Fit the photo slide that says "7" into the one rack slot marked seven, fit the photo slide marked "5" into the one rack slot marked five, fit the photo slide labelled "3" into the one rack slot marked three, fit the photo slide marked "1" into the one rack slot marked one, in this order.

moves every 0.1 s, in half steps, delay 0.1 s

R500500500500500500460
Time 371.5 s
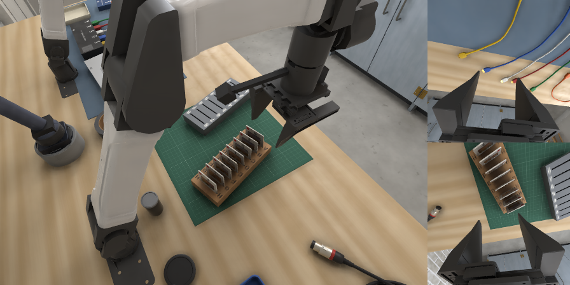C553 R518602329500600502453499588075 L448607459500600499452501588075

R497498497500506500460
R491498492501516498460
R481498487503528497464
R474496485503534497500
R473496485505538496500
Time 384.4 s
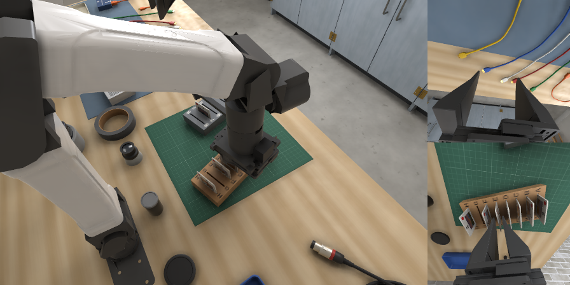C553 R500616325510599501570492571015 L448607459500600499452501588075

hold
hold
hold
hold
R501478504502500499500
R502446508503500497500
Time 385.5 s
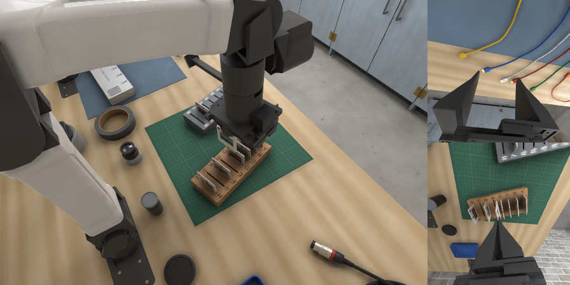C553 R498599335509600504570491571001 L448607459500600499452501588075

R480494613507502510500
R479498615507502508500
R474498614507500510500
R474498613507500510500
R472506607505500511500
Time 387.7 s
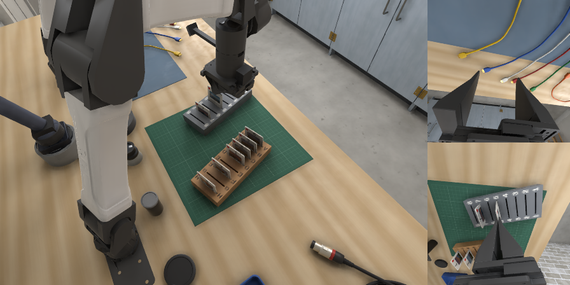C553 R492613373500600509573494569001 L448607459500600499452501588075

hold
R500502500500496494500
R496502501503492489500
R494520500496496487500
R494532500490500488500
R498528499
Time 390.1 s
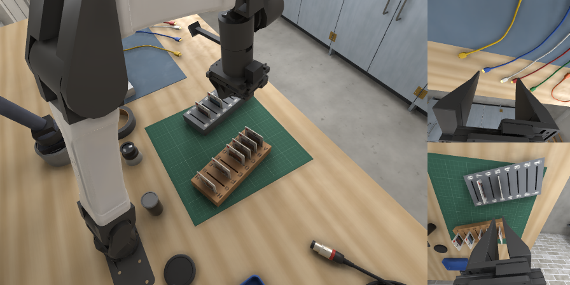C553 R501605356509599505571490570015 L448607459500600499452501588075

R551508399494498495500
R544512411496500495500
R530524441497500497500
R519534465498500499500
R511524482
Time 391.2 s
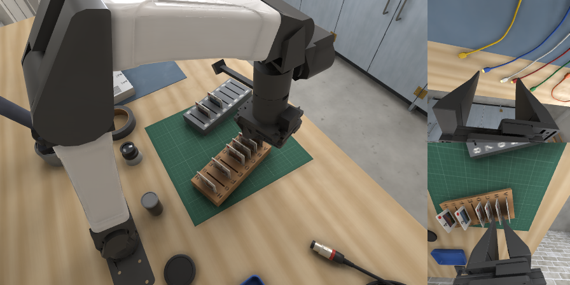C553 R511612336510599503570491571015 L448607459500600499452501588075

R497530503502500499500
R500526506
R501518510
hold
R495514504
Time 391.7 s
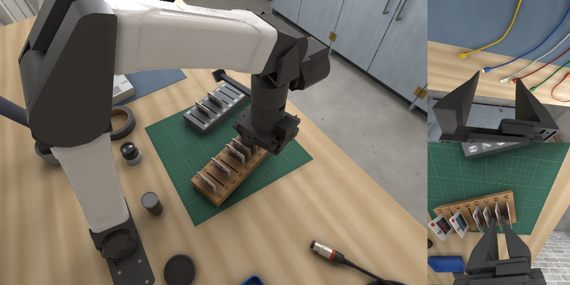C553 R510616337512599504570489570015 L448607459500600499452501588075

hold
hold
R497510503501500502485
hold
hold
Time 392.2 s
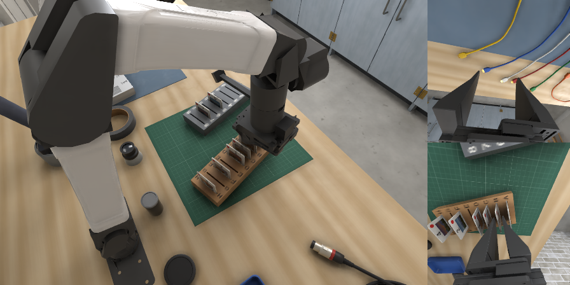C553 R510617337511599504570489570001 L448607459500600499452501588075

hold
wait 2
R501478504502500499500
R504444505503500497500
R500414513
R495402525506500498500
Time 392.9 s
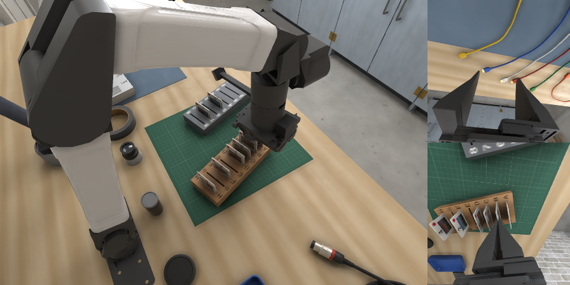C553 R510612337511599504570490570001 L448607459500600499452501588075

R485420553507500502500
R476448578504500507500
R468478595503500511500
R468498602504500513500
R465502605504500513500
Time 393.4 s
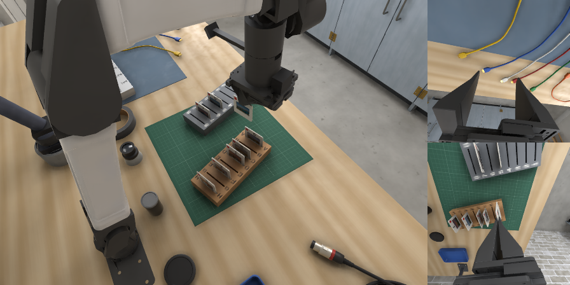C553 R506599355507599508571489570001 L448607459500600499452501588075

R466502607504500513500
R464502607505500511500
R465510598503500511500
R472536573501500510500
R480564546500500508500
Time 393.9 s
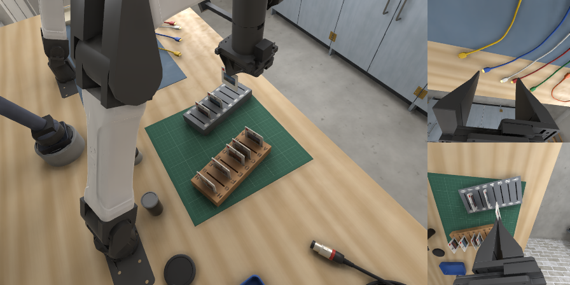C553 R500601379501599512572491569001 L448607459500600499452501588075

R487562521
R495548506501502502500
R497530503
hold
hold
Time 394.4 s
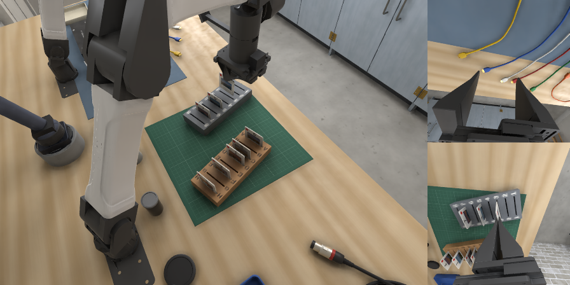C553 R499610381500599513572491569001 L448607459500600499452501588075

hold
R502510501
R504516501498500501500
R501516504
hold
hold
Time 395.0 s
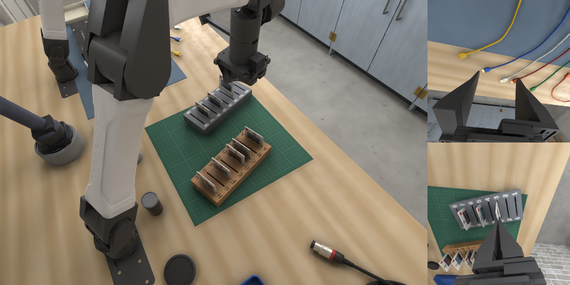C553 R499611381500599512572492569001 L448607459500600499452501588075

hold
R504514501
R504518501499500502500
R501524502497500503500
R501526502
R504522501
R502516499
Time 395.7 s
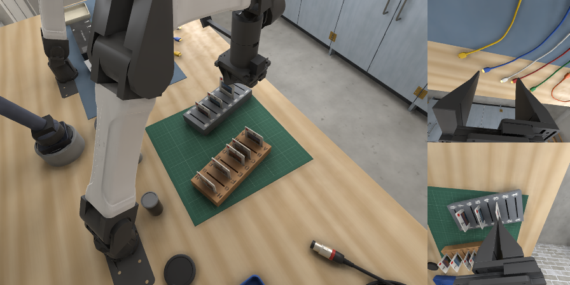C553 R499613381499599511572493569001 L448607459500600499452501588075

hold
hold
R500502500498498494500
R498500501498496488500
R498518501493498485500
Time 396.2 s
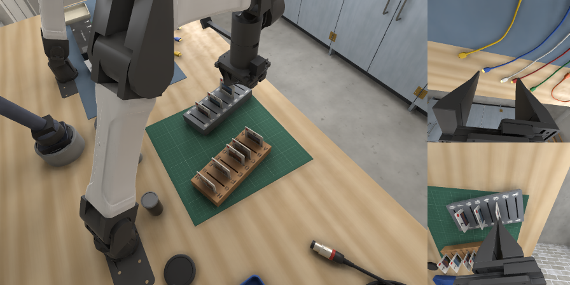C553 R499615381502600510571492570001 L448607459500600499452501588075

R496532501490500486500
R498528501
R502522499
R503518497
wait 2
R501518498496500499514
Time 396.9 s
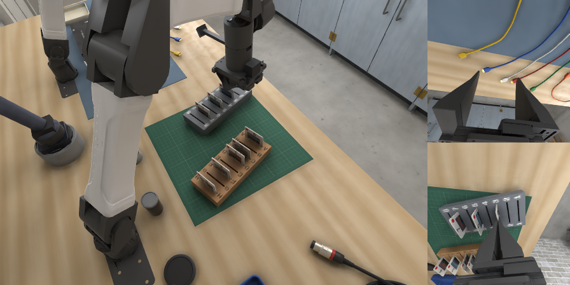C553 R499618382506600507571491570001 L448607459500600499452501588075

hold
hold
hold
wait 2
R502472501501500498500
R503434497503500497500
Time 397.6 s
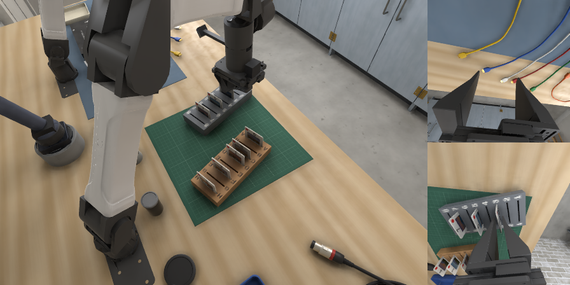C553 R498617381506600506571491570015 L448607459500600499452501588075

R507422467501500496500
R508430431499500496500
R517450405500500494500
R520474394500500494500
R516494387498500494500
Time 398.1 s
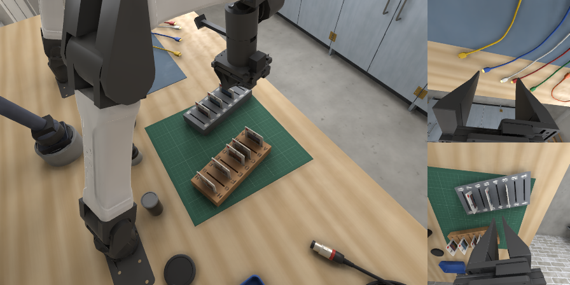C553 R501605363508600505571491570015 L448607459500600499452501588075

R513504383498498494500
R510504382498498494500
R511500384498498494500
R508502395
R506508410
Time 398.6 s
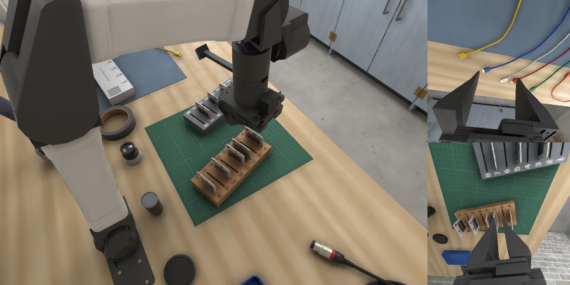C553 R503606337509600503570491571015 L448607459500600499452501588075

R504518438
R504522465
R504516486503500495500
hold
hold
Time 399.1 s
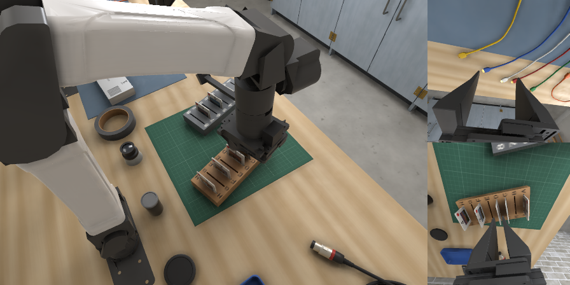C553 R503611329510599503570491571015 L448607459500600499452501588075

hold
R499510498498502501500
R499522496496502501500
R499530498
R499534498
R499532498
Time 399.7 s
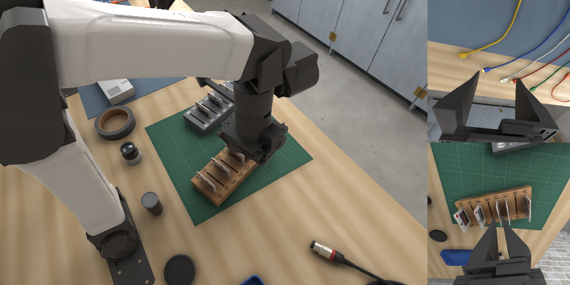C553 R503613329510599502570491571015 L448607459500600499452501588075

R499526498
hold
hold
hold
R502510499498500501485
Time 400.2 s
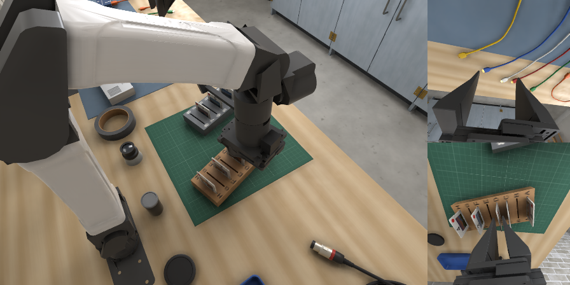C553 R503616329510599502570491571015 L448607459500600499452501588075

hold
R499508498
hold
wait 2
R504478501499500498500
R505446503501500496500
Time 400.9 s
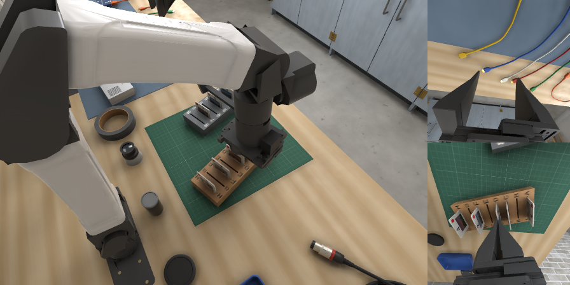C553 R503615329510599502570492571001 L448607459500600499452501588075

R503418511501500498500
R499408525504500501500
R500422554505500503500
R498448584504500507500
R498478603503500510500
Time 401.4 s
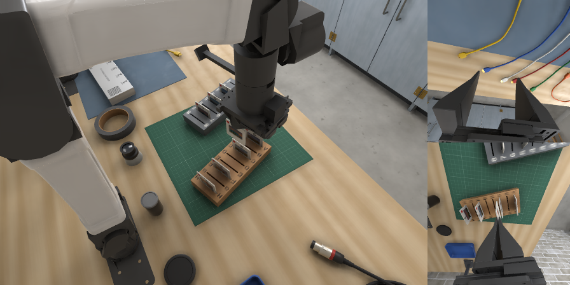C553 R504599339509599505570490571001 L448607459500600499452501588075

R498494609503502510500
R501500615505502509500
R502500616507500508500
R500500617507500508500
R498502616505500509500
